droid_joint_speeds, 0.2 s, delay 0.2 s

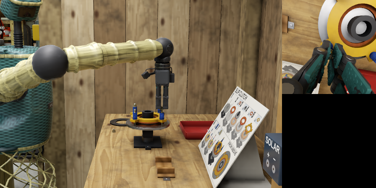R joints 115 45 76 96 -72 -92 -135, 771 -220 186, 1 0 -100, -8 100 0, 8. Torso joints 499. Base. Camera 881 -1688 512, -13 97 -19, 99 14 1

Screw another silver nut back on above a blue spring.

[0.02, -0.01, -0.03, -0.01, 0.03, 0.01, 0.46, 1.00, -0.001, 0.000, 0.000, 0.00]
